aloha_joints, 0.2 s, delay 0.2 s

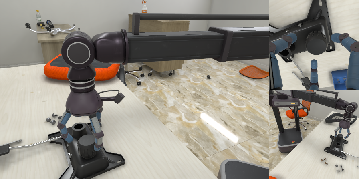R joints -34 228 229 0 -90 -56, 790 508 98, 0 0 -100, 0 100 0, 82, tips 0 -49 146, 42 24 147, -42 24 147. Torso joints 614. Camera 538 856 452, 29 -85 -45, -94 -33 3
[-0.601, 0.228, 0.229, 0.000, -1.571, -0.970, 0.57, 0.000, -0.049, 0.146, 0.042, 0.024, 0.147, -0.042, 0.024, 0.147, 0.614]

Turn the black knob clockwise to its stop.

[-0.601, 0.228, 0.229, 0.000, -1.571, -0.970, 0.57, 0.000, -0.049, 0.146, 0.042, 0.024, 0.146, -0.042, 0.024, 0.146, 0.587]
